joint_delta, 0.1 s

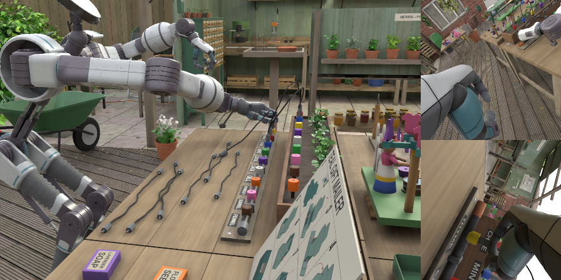R joints 124 1 -111 80 7 -76 27, 924 175 87, 78 -59 -20, 61 80 1, 0, tips 25 49 132, 28 64 135, 9 56 79. L joints 147 106 -90 113 95 -74 -3, 526 618 236, 0 0 -100, -98 19 0, 9, tips 24 -37 133, 26 -80 135, 9 -54 93. Torso joints 290. Base. Camera 1034 -1515 499, -21 94 -28, 98 22 -1

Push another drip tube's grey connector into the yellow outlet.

R493497492492496503502501t504527481i506475481m500500500 L499496499496500501500500t500500500i500500500m500500499 B500500500
